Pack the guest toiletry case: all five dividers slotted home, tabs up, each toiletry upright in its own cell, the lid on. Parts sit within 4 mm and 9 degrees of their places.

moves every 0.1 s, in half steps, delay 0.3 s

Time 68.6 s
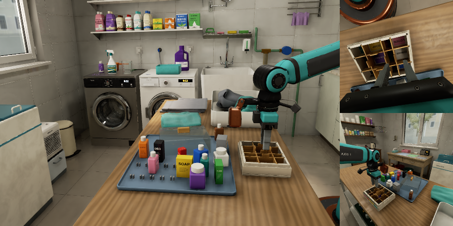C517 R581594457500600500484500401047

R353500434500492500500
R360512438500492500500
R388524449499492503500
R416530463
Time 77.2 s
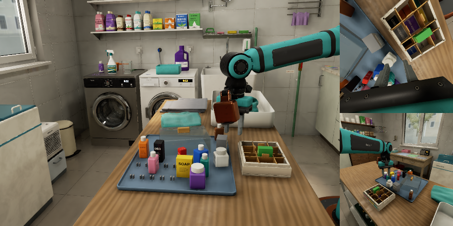C517 R553586465501600500582499443037

R360524516501552502500
R390530512501534502500
R431530509501520502500
R462524507
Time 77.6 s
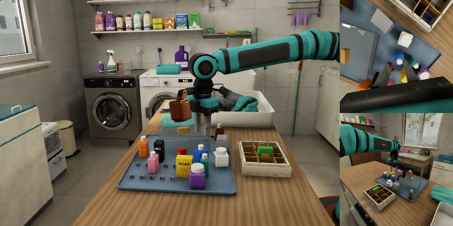C517 R527586467500600500555500417037

R484514503
hold
hold
hold
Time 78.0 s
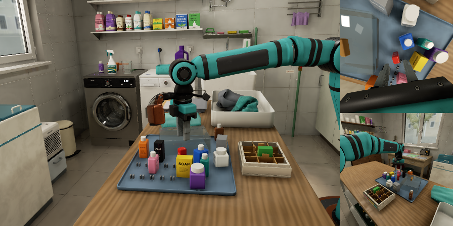C517 R513591468500600500542500409037

hold
R503510501500498500500
R503524501500496500500
R504546501500494500500
R504562501500492500500
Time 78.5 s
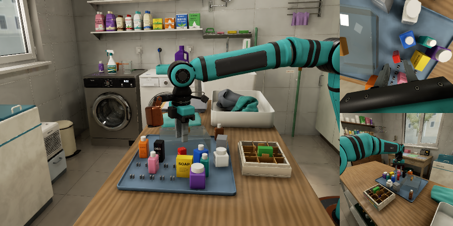C517 R512592468500600500541500409037

R504562501
R503552501
R503534501
hold
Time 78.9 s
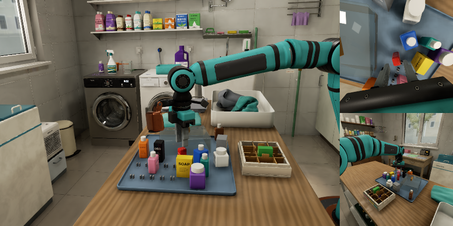C517 R512598468500600500544500410037

hold
R503498501498500501478
hold
hold
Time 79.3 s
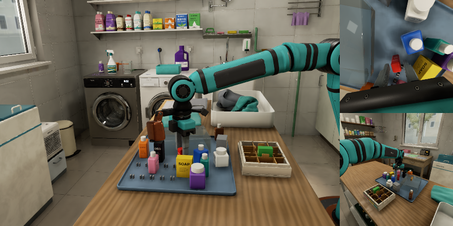C517 R512605468500600500545500411037

R503498501500500500500
hold
hold
R503496501500500500490
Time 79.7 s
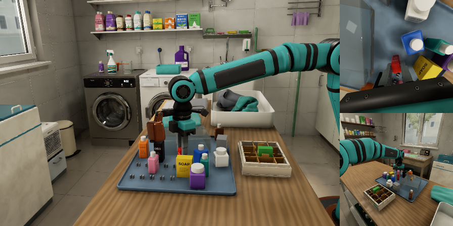C517 R512605468500600500545500411022

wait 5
R501496502
hold
hold
R503484501
R503466501
R504436501
R504410501
R511378501
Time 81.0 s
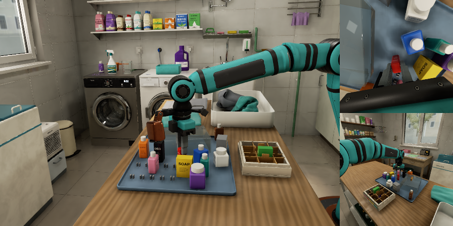C517 R512604469500600500545500411022

R523362499500502500500
R564376495500510500500
R611408490500518500500
R649444485500528500500
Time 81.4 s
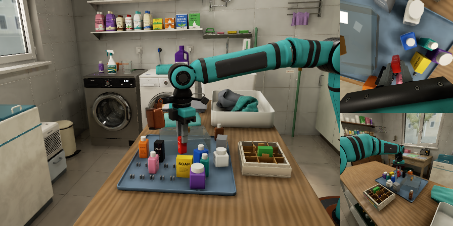C517 R512591468500600500545500411022

R670468484500536500500
R676486482500540500500
R678494482500542500500
R678498484499542498500
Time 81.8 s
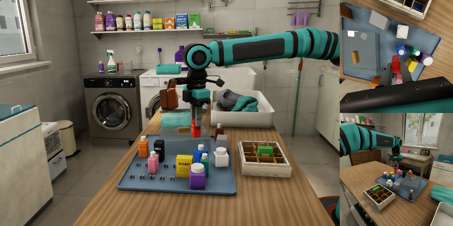C517 R528577467500600500536500407022

R680498483499542498500
R680500483499542498500
R678502482500542500500
R674512483500540500500
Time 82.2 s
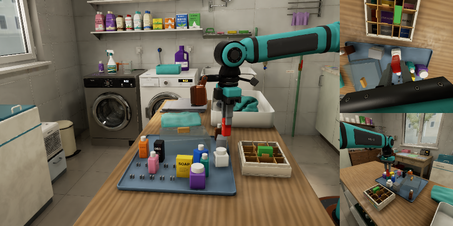C517 R554577464500600500515500401022

R664520484500536500500
R633534488499528498500
R601542491499518498500
R559540495
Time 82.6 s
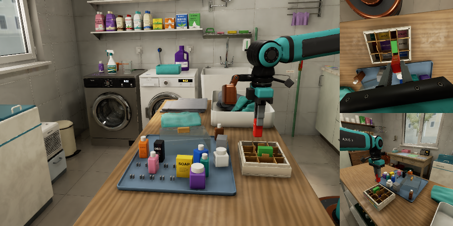C517 R580578462499600500494500400022

R532532495
hold
hold
hold
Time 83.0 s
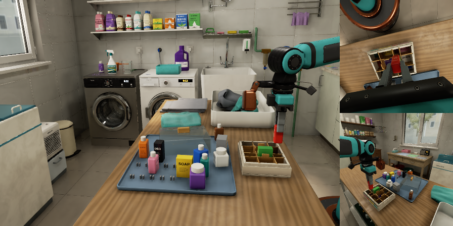C517 R595583460500600500484500401022

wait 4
R502500499
hold
hold
R500510500
R501522502
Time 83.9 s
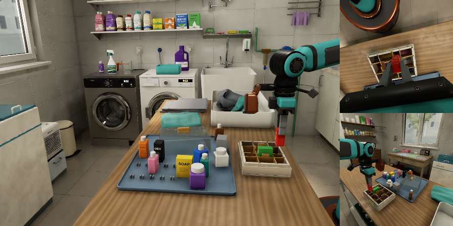C517 R596585460500600500484500401022

R501538502
R503548501
R502552499
R502548499499500503500
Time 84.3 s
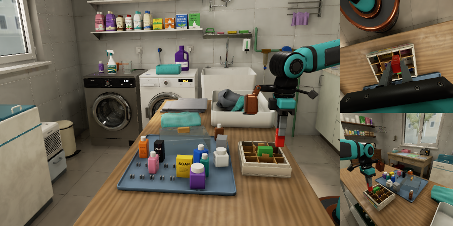C517 R596587460500600500484500401022

R502544499
R502540499
R502538499
R502538499
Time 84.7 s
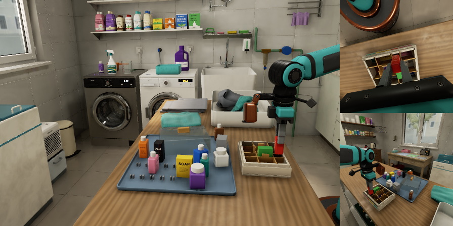C517 R596594460500600500484500401022

R503534501
R503528501
R503518501
hold
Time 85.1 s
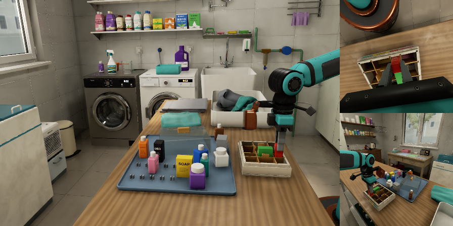C517 R596601460500600500484500401022

hold
hold
R502500499500500500510
hold
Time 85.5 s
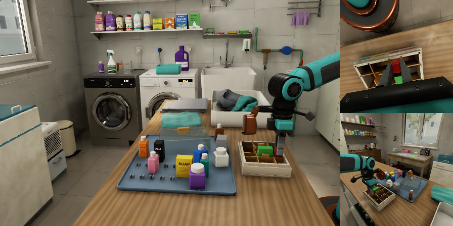C517 R596604460500600500484500401022

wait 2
R503490501
R501478502
R498454501
R493428498
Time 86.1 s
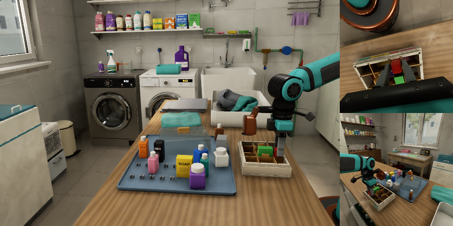C517 R596604460500600500484500401032

R466414495500500500503
R427412489
R385426484500502500503
R353448478
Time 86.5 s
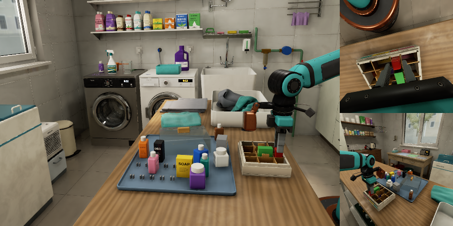C517 R596600460500600500484500401032

R337468475500502500504
R331484475500502500500
R327492476
R327498476
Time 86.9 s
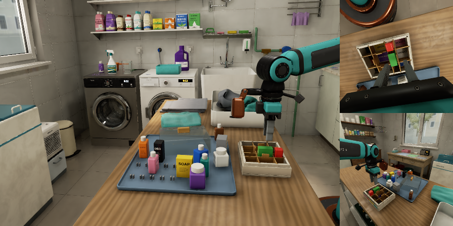C517 R582588458500600500483500401038

R327498476501502502500
R327500474
R329504476501502502500
R334510476
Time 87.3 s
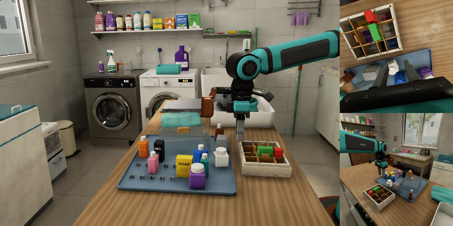C517 R556586454500600500482500402042

R354518480500502500500
R380526484
R418528490
R453526493
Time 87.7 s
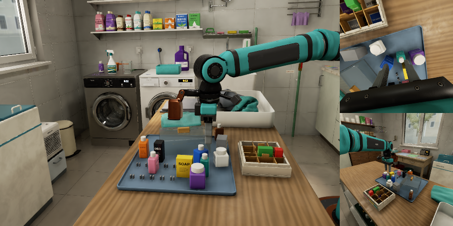C517 R530586450500600500481500402042

R478518497
hold
hold
hold
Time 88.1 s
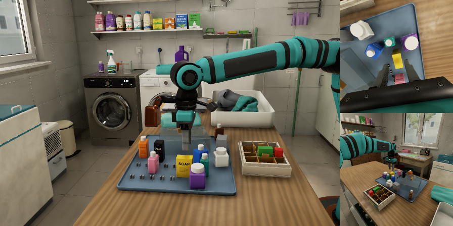C517 R514591448501600500481500402042

hold
hold
R503508501
R503520501
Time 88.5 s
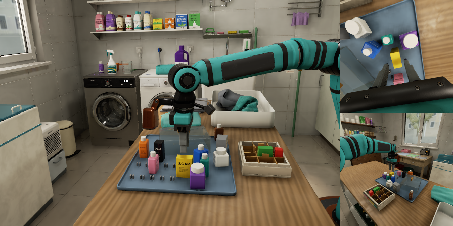C517 R513592448500600500481500402042

R503540501
R503554501
R503556501
R503546501
R503528501
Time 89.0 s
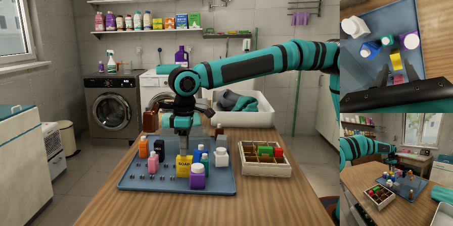C517 R513596448500600500481500402042

hold
hold
R503498501501500502478
hold
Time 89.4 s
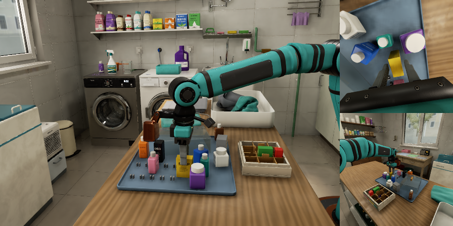C517 R513603448500600500481500402042

hold
hold
hold
hold
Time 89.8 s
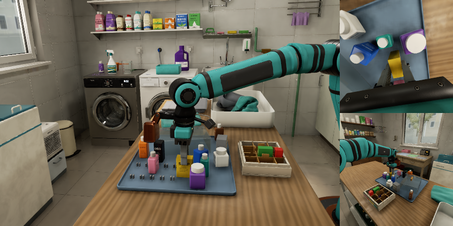C517 R513604448500600500481500402028

R500496500498500501490
R500494500
R501482502
R503464501500500500500
R505432502
R507402502
R516372505500498500500
R535358511500492500500
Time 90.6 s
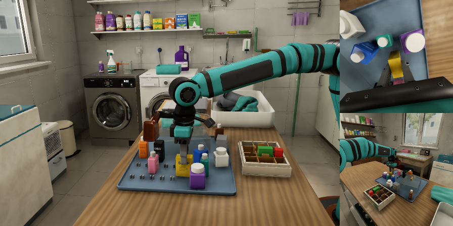C517 R513602448499600500481500402027

R577378522500470500500
R621412533500446500500
R651452541500424500500
R665474545500412500500
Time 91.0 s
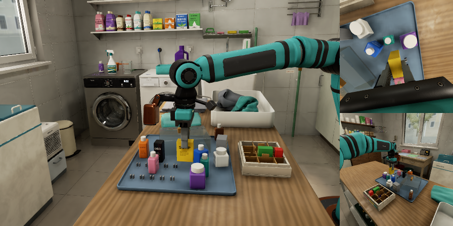C517 R515586448499600500482500402027

R670488548500404500500
R670494548502400499500
R673496549502398499500
R672498547500398500500
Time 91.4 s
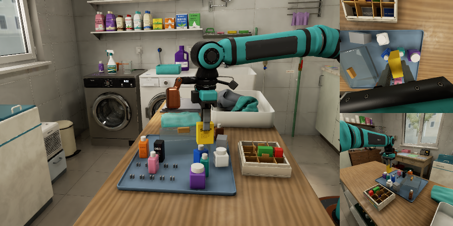C517 R534576453499600500514500401027

R672500547500400500500
R672502547499400498500
R670510548501402497500
R663518546501408497500
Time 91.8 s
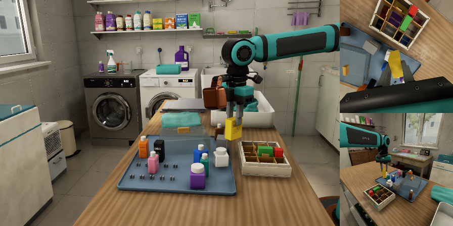C517 R559575460499600500562501422027

R637532538502428499500
R605542530500452500500
R565542518499474498500
R535534509499488498500
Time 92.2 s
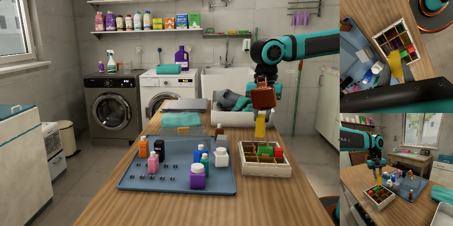C517 R584577468499600499593501462027

hold
hold
R504502501
hold
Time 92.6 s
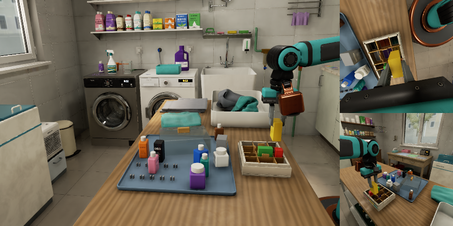C517 R597583471500600499598500483027

hold
hold
R502510499
R501522497
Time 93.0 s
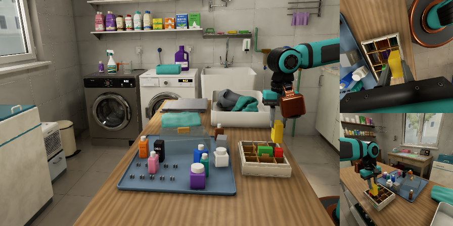C517 R598584472500600499599500483027

R501538497
R502548499
R502548499
R502546499
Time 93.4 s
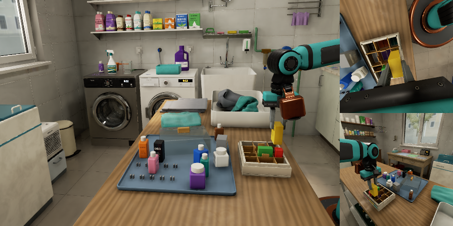C517 R598586471500600499599500483027

R502542499
R502538499
R503538501
R502536499
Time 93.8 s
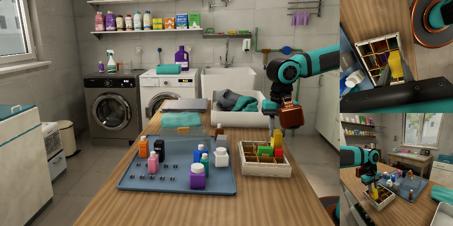C517 R598594471500600499599500483027

R502532499
R502528499
hold
R502508499
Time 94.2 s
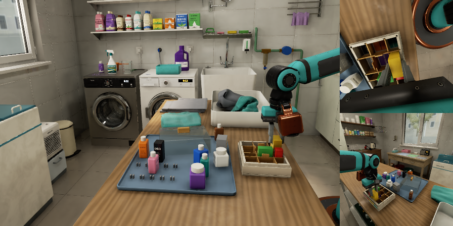C517 R598600471500600499599500483027

hold
hold
hold
hold
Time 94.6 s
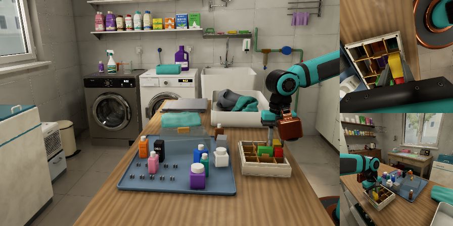C517 R598603471500600499599500483027

R503500501500500500510
hold
hold
hold
R502490499
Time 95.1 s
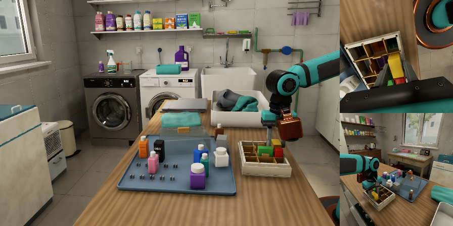C517 R598603471500600499599500483037

R501476497
R493450498
R481424500
R448412503
R405418505500502500500
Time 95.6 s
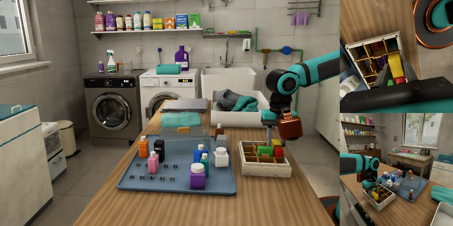C517 R598601471500600499599500483037

R363438508500504500505
R334460510
R322478510500506500504
R316490512
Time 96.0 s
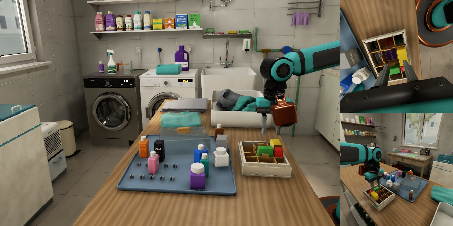C517 R589589471500600499599500483037

R313496511501506502500
R314498513
R314498513501504502500
R314498513501504502500
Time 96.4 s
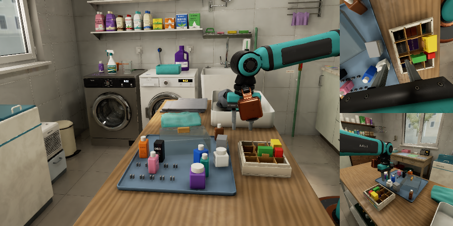C517 R563586473500600499598500480046

R314500513501504502500
R314500513501506502500
R316504512
R320508511500504500500
